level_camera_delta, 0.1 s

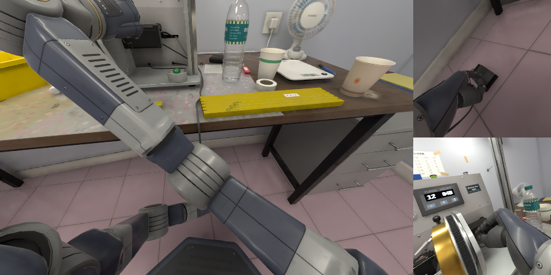R -215 30 433, -40 42 81, 72 -41 57, 0, tips 15 42 125, 24 48 125, 7 48 126, -10 42 57, -22 41 52. L 99 858 360, -1 100 -6, -21 -6 -98, 0, tips 33 -78 94, 29 -109 122, 5 -41 64, -9 -38 59, -22 -38 54. Base. Head 6 43. Camera 944, 0 68 73, 100 0 0

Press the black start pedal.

R500500500t500509497i499496498m499496498r500499500l500500500 L499518503500500500500t500500500m500500500r500501501l500500501 B500500500
